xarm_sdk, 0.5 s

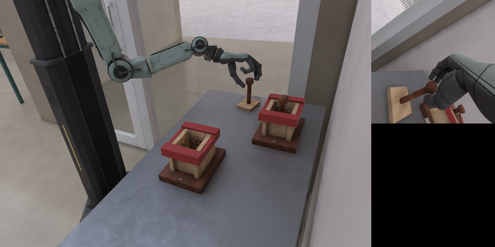R 608 307 129, 53 -14 -84, 76 53 39, 45, tips 20 24 149, 31 88 150, 8 88 150, -13 48 80. Base. Camera 878 -772 635, -41 73 -54, 89 44 -9
arm.set_servo_cartesian([607.6, 306.7, 129.0, 155.3, 22.5, 114.9])
arm.set_gripper_position(332)
arm.move_thumb(19.8, 24.1, 148.7)
arm.move_index(30.6, 88.0, 149.9)
arm.move_middle(8.0, 88.3, 149.6)
arm.move_ring(-13.3, 48.3, 79.7)
base.move(0.0, 0.0, 0.0)

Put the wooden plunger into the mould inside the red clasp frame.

arm.set_servo_cartesian([607.6, 306.9, 128.7, 155.3, 22.4, 115.0])
arm.set_gripper_position(208)
arm.move_thumb(19.9, 32.0, 148.7)
arm.move_index(30.6, 78.2, 149.9)
arm.move_middle(8.0, 78.4, 149.6)
arm.move_ring(-13.2, 48.3, 79.5)
